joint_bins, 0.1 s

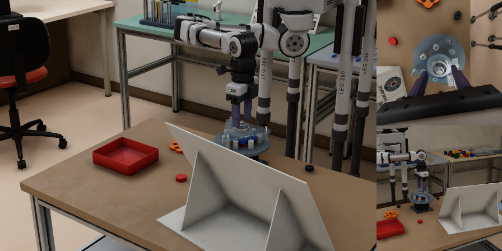R joints 56 97 -81 120 -79 94 -25, 651 38 936, 0 0 -100, -100 -1 0, 57. Torso joints 597. Base. Camera 2000 778 1591, -75 -52 -40, -56 83 -1

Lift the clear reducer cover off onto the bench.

128 127 125 129 126 126 128 133 128 128 128 128
